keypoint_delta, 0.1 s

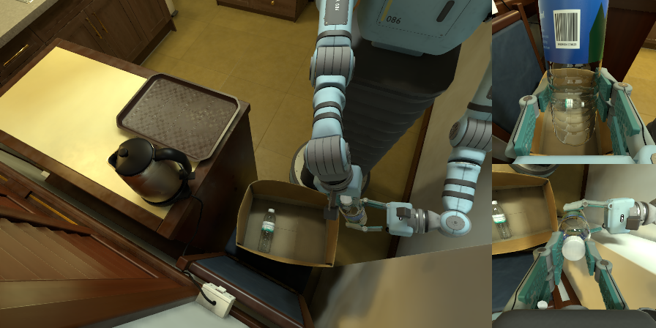R 188 584 174, 38 92 -4, 87 -37 -31, 29. L 250 746 169, -90 38 22, 22 -5 97, 54. Camera 1720, -9 90 42, 100 10 0

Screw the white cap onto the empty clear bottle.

R501503500508497496491504502 L500500500499500496501500505
